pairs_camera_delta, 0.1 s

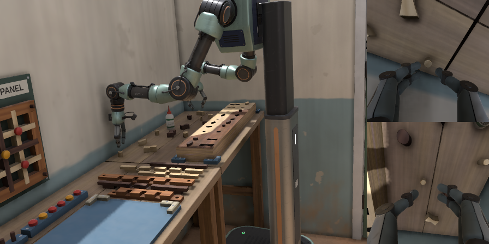R 82 -95 2240, 10 97 23, -98 6 19, 37, tips 0 -28 146, 12 27 146, -12 27 147. L -287 90 1713, 1 96 27, -4 27 -96, 29, tips 0 24 146, 12 -22 147, -12 -22 147. Base. Camera 534, -9 -97 -23

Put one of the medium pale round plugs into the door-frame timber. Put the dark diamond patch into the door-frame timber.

R: position x=-32 y=+4 z=+52 rotation rx=+0.2 ry=-0.1 rz=+0.2 grip=+1 thumb thumb_x=+0 thumb_y=+0 thumb_z=+0 index index_x=+0 index_y=+0 index_z=+0 middle middle_x=+0 middle_y=+1 middle_z=+0 | L: position x=-4 y=-1 z=+0 rotation rx=+0.0 ry=+0.0 rz=+0.2 grip=+1 thumb thumb_x=+0 thumb_y=+0 thumb_z=+0 index index_x=+0 index_y=+0 index_z=+0 middle middle_x=+0 middle_y=+0 middle_z=+0 | base forward=+0 left=+0 turn_left=+0.0
